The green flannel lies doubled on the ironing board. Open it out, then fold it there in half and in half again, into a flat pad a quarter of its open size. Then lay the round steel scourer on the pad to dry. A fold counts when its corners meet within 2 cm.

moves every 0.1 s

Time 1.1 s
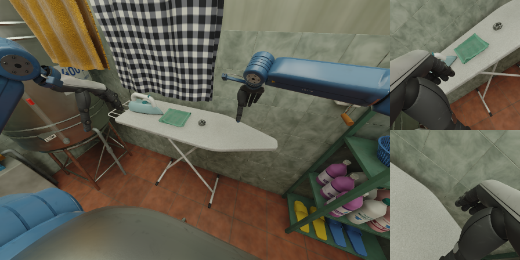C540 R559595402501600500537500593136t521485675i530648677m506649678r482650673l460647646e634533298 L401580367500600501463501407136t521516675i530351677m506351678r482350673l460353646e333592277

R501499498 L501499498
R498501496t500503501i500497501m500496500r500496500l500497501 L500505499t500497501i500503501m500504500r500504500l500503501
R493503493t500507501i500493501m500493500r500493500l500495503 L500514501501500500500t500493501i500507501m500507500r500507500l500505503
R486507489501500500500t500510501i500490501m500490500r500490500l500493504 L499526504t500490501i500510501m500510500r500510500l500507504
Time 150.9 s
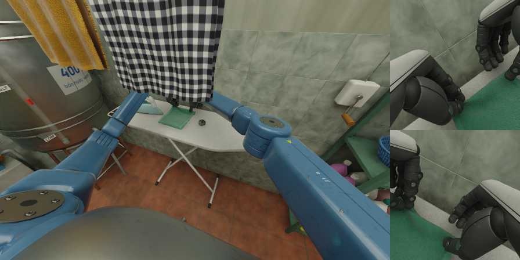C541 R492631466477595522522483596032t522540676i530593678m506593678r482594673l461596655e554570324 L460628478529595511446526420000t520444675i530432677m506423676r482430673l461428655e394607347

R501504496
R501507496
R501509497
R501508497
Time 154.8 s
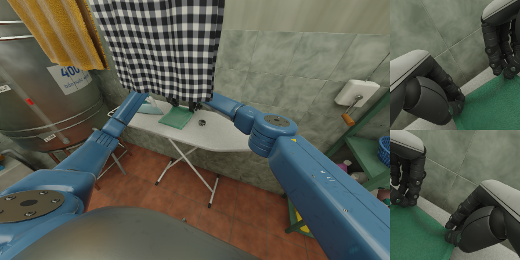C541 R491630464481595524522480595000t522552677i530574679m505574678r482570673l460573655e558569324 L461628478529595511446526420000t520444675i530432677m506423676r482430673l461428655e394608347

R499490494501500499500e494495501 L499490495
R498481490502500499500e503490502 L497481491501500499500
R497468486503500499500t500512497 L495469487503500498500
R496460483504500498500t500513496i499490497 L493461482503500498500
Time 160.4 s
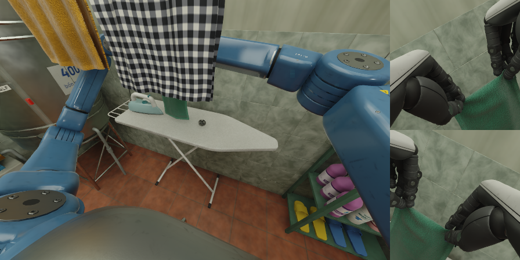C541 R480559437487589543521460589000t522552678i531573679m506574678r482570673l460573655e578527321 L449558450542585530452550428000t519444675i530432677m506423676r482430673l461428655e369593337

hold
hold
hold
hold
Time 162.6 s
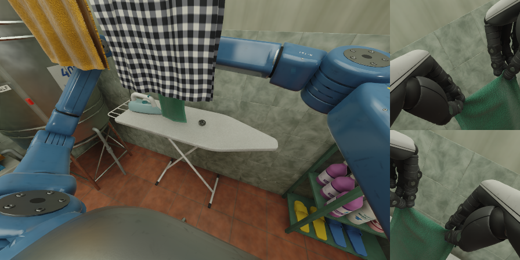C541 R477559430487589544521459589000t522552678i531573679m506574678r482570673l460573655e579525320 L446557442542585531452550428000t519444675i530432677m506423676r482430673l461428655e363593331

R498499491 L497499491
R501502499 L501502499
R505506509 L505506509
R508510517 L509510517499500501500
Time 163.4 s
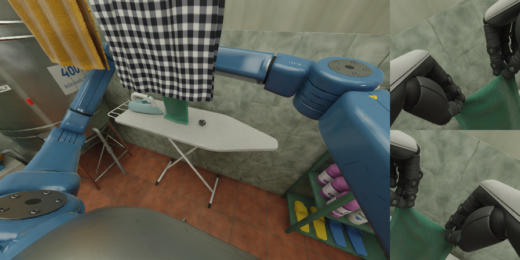C541 R481569440488590542521461590000t522552678i531573679m506573679r482570673l460573655e577530322 L450567453541587527450546427000t519444675i530432677m506423676r482430673l461428655e370595337

R511523521t501518494i498489496 L510523520499499502500
R511526521499500501500t501519494 L510526521499499502500
R510528521t501520493i498487495m501495497 L510527521498500502500
R510529521498501501500 L510529521497500502500
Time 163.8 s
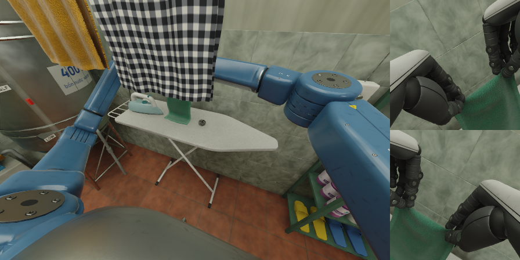C541 R485581450487591539521464591000t521553678i530574679m506573678r482570673l460573655e575538323 L454579463538589523449542425000t519444674i530432677m506423676r482430673l461428655e377597341

R510530521498501501500 L510529521497499502500
R510530521498500501500t501520494 L510530521497499503500
R510530520498500501500 L510529520498499503500
R510527518 L510526518498499503500
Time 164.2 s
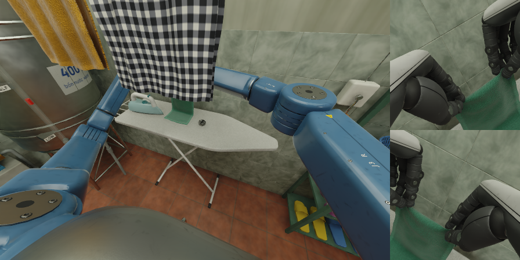C541 R489593459486593535521469593000t522553678i531574679m506574678r482570673l460573655e569546324 L458591471535592519448536423000t519444674i530432677m506423676r482430673l461428655e385599346

R508523515499500501500 L508523515498499502500
R507517512 L506516511499500502500
R504511507500501500500 L504512507
R502504502 L502505503500499501500
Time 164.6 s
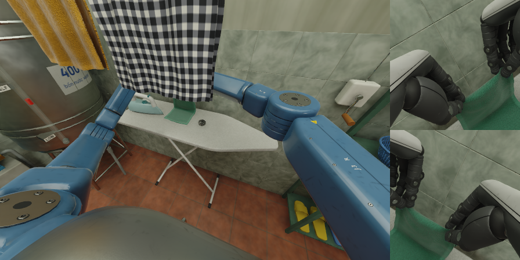C541 R491603465485593532522471593000t522554678i531574679m506574678r482570673l460573655e563551325 L460601477533593516447532422000t519444674i530432677m506423676r482430673l461428655e391599349

R501500499
Rt501515495i499489496m500495498
Rt500511497i499491497m500496499 L501497498501500500500
hold
hold
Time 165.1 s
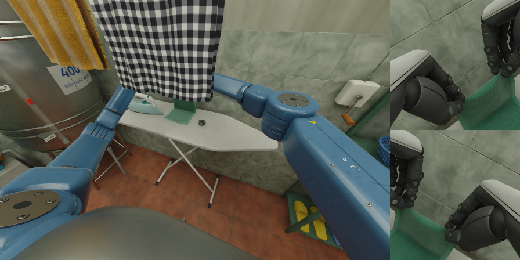C541 R491603465486593533522470593000t522553678i531574679m505573679r482570673l460573655e563551325 L460601477533593517447532422000t519444674i530432677m506423676r482430673l461428655e391599350

hold
L500498498
R501500498 L500500499
R502507500499500501500 L502507503499500501500
R503517501 L504517507497500502500
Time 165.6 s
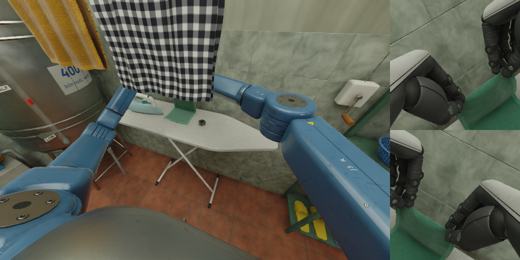C541 R491605466485594532522472593000t522553678i531574679m505573679r482570673l460573655e562552325 L460603479532594515447531421000t519444674i530432677m506423676r482430673l461428655e392599350

R502525500498500501500 L505524507496500503500
R501528497497500501500 L504528502495500504500
R497526489495500501500 L499526492495500504500
R494522481494500501500 L495523483495500504500
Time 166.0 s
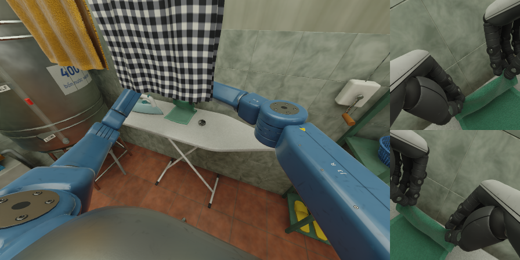C541 R490617463484595526523478595000t522553678i531574679m505573679r482570673l460573655e560558325 L460615478527596508445522419000t519444674i530432677m506423676r482430673l461428655e396600351

R492521477494500501500t501513496i498490497e497517498 L492521478495500504500
R493521477494500501500i499491497 L493520478495500504500
R494520479494500502500t501514496i499490497 L494519481494500504500
R494517481494500502500t501517495i499491497m500496498 L495517483494500504500
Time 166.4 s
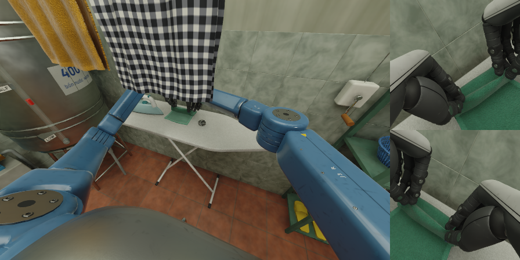C541 R487628454482597519523486596000t522552678i531573679m506573679r482570673l460573655e563564325 L457625470522598500445512418000t519443674i530432677m506423676r482430673l461428655e391604347

R495513483494499501500t501518495i498490497 L495514485495500504500
R496510485495499501500t501520494i498489496m501495498 L496511486496500503500
R498505490t502521493i498488496 L498505491497500501500
R500501495t501516495i499490497m501496498
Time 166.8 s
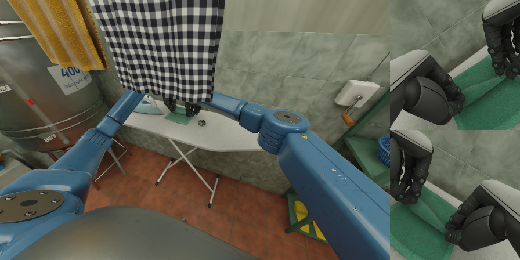C541 R486632450480597514523491597000t521553678i530573679m506573679r482570673l460573655e565566325 L456630465519598496445507417000t519443674i530432677m506423676r482430673l461428655e389605345

R501499498499500500500t501512496i499492497m500497498 L501498498
hold
hold
R498501493498501499500 L498502494499500501500
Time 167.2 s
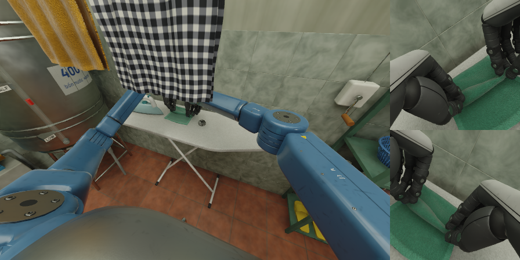C541 R486632449481597512523492597000t521552678i530574679m506573678r482570673l460573655e564566324 L456630465518598495444506417000t519443674i530432677m506423676r482430673l461428655e389604345

R495504488497503497500 L496505489
R493505486496504497500t501513496 L495507487499500501500
R494504488496503497500t501515496i499491497m500496499 L495506488498500501500
R497502492497502498500t501516495i499490496 L498503492
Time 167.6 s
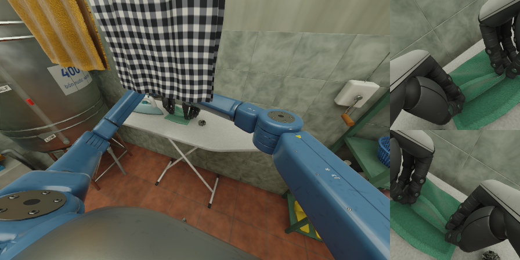C541 R483635445485598508527496596000t521552678i530574679m505573678r482570673l460573655e561565325 L454633460517598493444504417000t519443674i530432677m506423676r482430673l461428655e385606343

Rt501515496i499491497
R502499498t501513497i500492498m501497499
hold
hold
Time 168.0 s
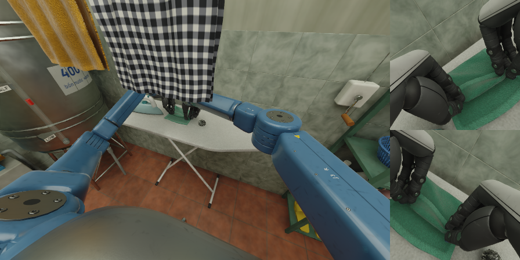C541 R483635444485599507528497596000t521552678i531573679m506573679r482570673l460573655e559565325 L454634460517598492444503417000t519443674i530432677m506423676r482430673l461428655e385606343

hold
R499498494t500512496i499493498m500497498r500501500 L499497497i499506498l500499500
R499498492t500511497i499496499m500498499r500502500l500501500 L498495496t503496499i500498500m500499501r500496500l500496500
R500498493t500505498i499503500m500503499r500507500l500506500 L499495497t503504502i500490501m500495502r500490500l499489500
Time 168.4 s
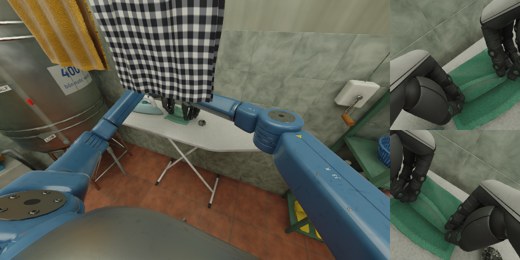C541 R483635443485599507528497596000t521552678i531573679m506573679r482571673l460574655e561565325 L453633459517598492444503417000t519444675i530431678m506422676r482428673l461425655e385606342

R501498495t500507498i499501499m500501499r500505500l500505500 L501496499t502504502i500488502m500497502l500491500
R500497497t500504498i499506499m500504499r500506500l500507500 L502497502t502507502i500490499m500495501r500490500l500490500
R501497499t500508498i500504499m500501500r500501500l500501500 L503496504t500502501i500495500m500500501r500497500l500497500
R501497499t501504498i500508497m500504500r500504500l500504500 L503496504t500504500i500495499m500497500r500496500l500495500
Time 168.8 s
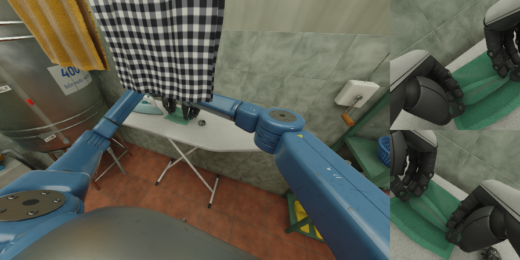C541 R483635442485599507528497596002t521555677i530579679m506577678r482577673l460580655e561565325 L454632461517598492444503417009t521449677i530420678m506418678r482417673l461415655e386605343

R501497498t501499498i500510497m500507499r500506500l500506500 L504496503t500506500i500492500m500494500r500494500l500494500
R501497498t501493499i500514498m500512499r500509500l500509500 L502497501t500507500i500492500m500492500r500493500l500492500
Rt500491500i500511500r500507500l500507500 L501497500l500495500
Ri500501502m500504501
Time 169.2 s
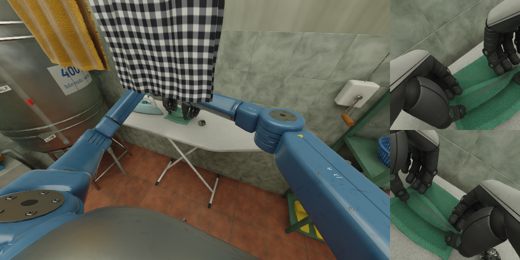C541 R483634442485599507528497596021t522548676i530592676m506589677r482586673l460589655e561564325 L454631462517598492444503417023t521456677i530411678m506411678r482411673l461407655e387605345

R500498498i500495502m500499501r500502500 Li500499500r500499500
Ri500494501m500497500
Rt500500501m500498500
hold
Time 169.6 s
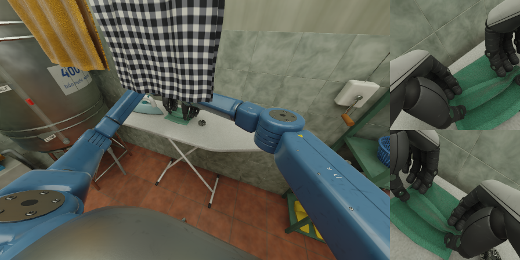C541 R483634442485599507528497596019t521546677i530586678m506586678r482587673l460589655e561564325 L454631462517598492444503417024t521456677i530411678m506410678r482410673l461407655e387605345

R501499499 L502499501501500500500t501499500i500501500m500501500r500502500l500502500
R501499500498500501500 L505502507503500499500t501495499i500503499m500502499
R500501499497500501500 L505504508504500498500t500498500i500501500
R500502498497500501500 L503506502503500498500t500498500i500501500r500503500l500503500
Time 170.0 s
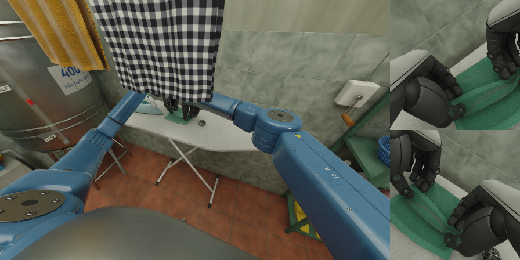C541 R483635443484599504528500596018t521547677i530586678m506586678r482587673l460589655e560565325 L456633465518598496444507417019t522453676i530412678m506412677r482412673l461409655e389606345

R499502495 L498505493t500496499i500502500m500501500r500505500l500505500
R497500490499500500500 L495502486t501492498i500505499m500503500
R496499487 L493499482r500503500l500503500e485502490
R495498487 L492499480t499498500i500502500r500502500l500502500
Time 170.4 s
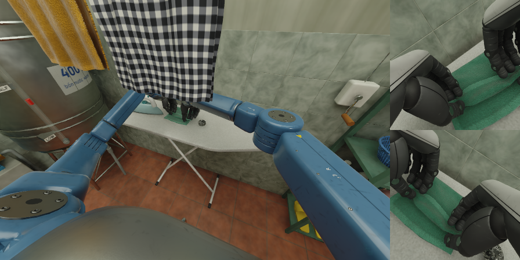C541 R481635439484599503528502596018t521547677i530586678m506586678r482587673l460589655e561565325 L454634460519598497445508417009t523446675i530417677m506415678r482417673l461414655e384607341

R495499487 L492499481t499502501r500502500l500502500
R496498487 L493499482t499503501i500499500
R496499487 L493499482m500501500r500502500l500502500
R496499488 L493498481t500502500
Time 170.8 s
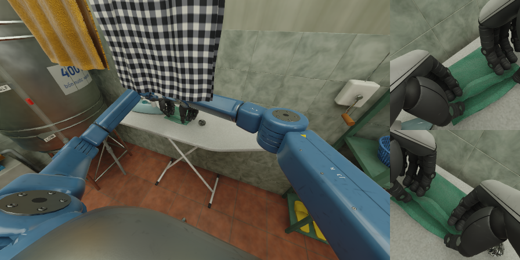C541 R479635434484599503528502596018t521547677i530586678m506586678r482587673l460589655e564564325 L451634452519598497445508417011t522448676i530416677m506415678r482419673l461416655e376607335

R496499488 L492498481
R496498488 L492498481t500502501i500500501
R495498487 L493499481t500505501i500497501m500497500r500493500l500492500
R496499487 L493499482
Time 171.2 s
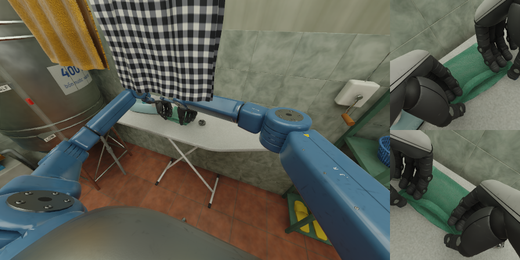C541 R477635430484599503528501596018t521547677i530586678m506586678r482587673l460589655e566564325 L447634445519598497445508417016t521452676i530414678m506414678r482416673l461413655e369607329

R496499488 L493499482i500498500l500494500
R496499488 L493498483
R497498491 L495498487
R499498495
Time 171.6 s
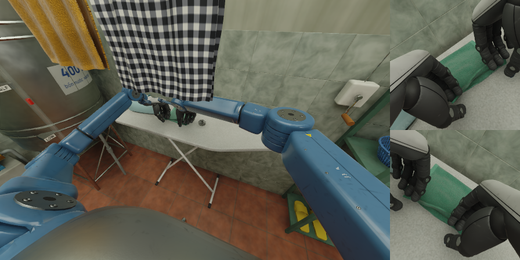C540 R475635426484599503528501596018t521547677i530586678m506586678r482587673l460589655e567564325 L445634439519598497445508417020t522454676i530413678m506413678r482413673l461409655e363605324

hold
hold
hold
hold
R500498498
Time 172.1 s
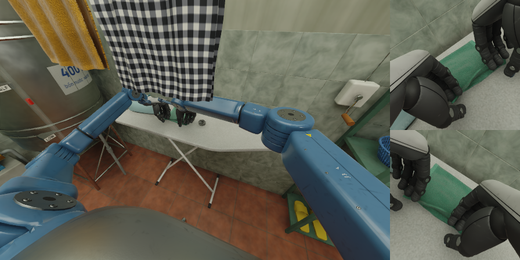C541 R475635426484599503528502596018t521547677i530586678m506586678r482587673l460589655e567564325 L445634439519598496444508417020t522454676i530413678m506413678r482413673l461409655e363605324

R500498499
hold
R500499499
hold
hold
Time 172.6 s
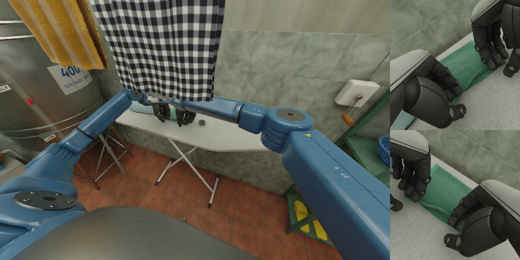C541 R475635426484599503528502596018t521547677i530586678m506586678r482587673l460589655e567564325 L445634439519598496444508417020t522454676i530413678m506413678r482413673l461409655e363605324

R500492496 L499492496
R501485494 L497486495
R505477497502500500500 L497480498
R510474502503500500500 L499479501
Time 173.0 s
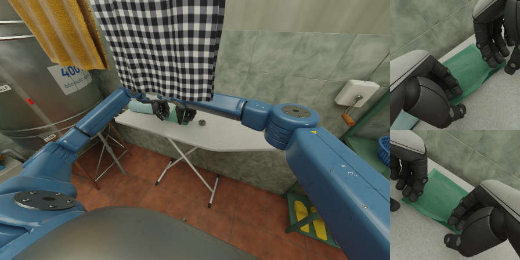C541 R476630425484599504528501596018t521547677i530586678m506586678r482587673l460589655e569561325 L444629438519598497444508417020t522454676i530413678m506413678r482413673l461409655e362603324

R514470506503500500500 L501477504
R515468507503500500500 L501476505
R513472506503499500500e505493500 L501479504
R510479504503499500500 L501484502
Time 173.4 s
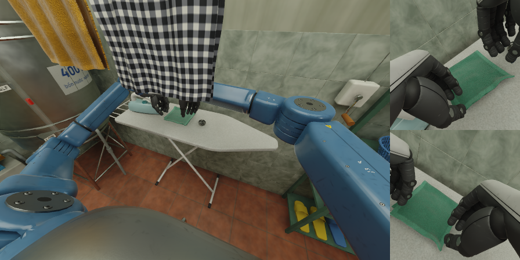C541 R482617429484598509527495596018t521547677i530586678m506586678r482587673l460589655e574555325 L444620441519598496444508417020t522454676i530413678m506413678r482413673l461409655e364601328

R505489501 L501491500
L500496499
hold
hold
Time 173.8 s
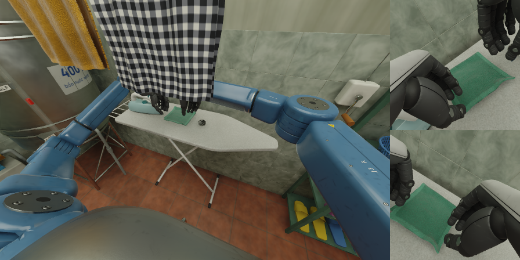C541 R482615430484598510527495596018t521547677i530586678m506586678r482587673l460589655e575554324 L444619441519598496444508417020t522454676i530413678m506413678r482413673l461409655e364600329

hold
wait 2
R502499499
hold
hold
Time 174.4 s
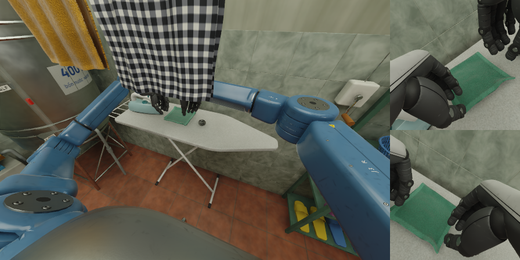C541 R483615430484598510527495596018t521547677i530586678m506586678r482587673l460589655e575554324 L444619441519598496444508417020t522454676i530413678m506413678r482413673l461409655e364600329

hold
L502500502t500504500i500496500m500496500r500496500l500496500
L503501506501501500500t500508500i500493500m500493500r500492500l500492500
L504502507t500510500i500490500m500490500r500489500l500490500
L503503507500501500500t500511500i500489500m500489500r500489500l500489500
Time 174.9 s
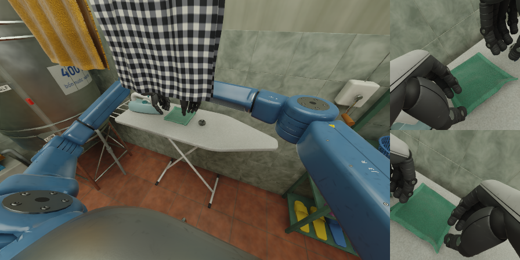C541 R483615430484598510527495596018t521547677i530586678m506586678r482587673l460589655e575554324 L445619444519598497444508418033t521461676i530406678m506406678r482405673l461402655e366601330

L503503507500501500500t500511500i500489500m500489500r500489500l500489500
L503502507501501500500t500512500i500489500m500489500r500489500l500489500
L503502507501501501500t500512500i500489500m500489500r500489500l499489500
L503502507501501501500t500512500i500489500m500489500r500489500l499489500
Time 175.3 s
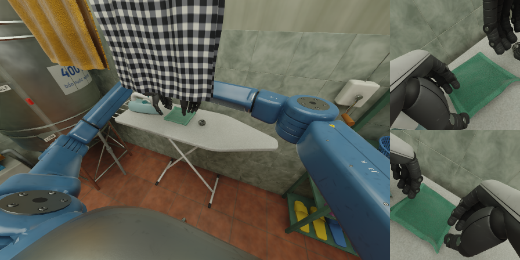C541 R483615430484598510527495596018t521547677i530586678m506586678r482587673l460589655e575554324 L445621447519598496442508419058t521473676i530394678m506394678r482393673l461390655e370602333

L503501507501501500500t500511500i500489500m500489500r500489500l500490500
L503502508501501500500t500511500i500489500m500489500r500489500l500490500
L503502508501501500500t500511500i500489500m500489500r500489500l501494500
L503502507501501500500l501497500
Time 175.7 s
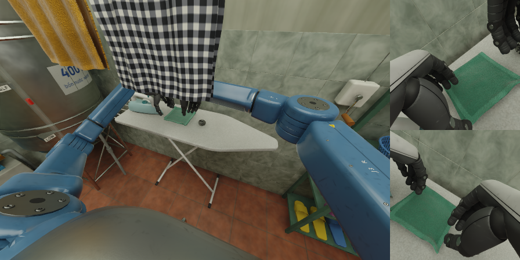C541 R483615430484598510527495596018t521547677i530586678m506586678r482587673l460589655e575554324 L447623451519598496441508420086t521487677i530380678m506380678r482379673l461375655e373602336

L503502507501501500500l500497499
L503503507501501501500
L503502507501501501500l499497499
L503502507
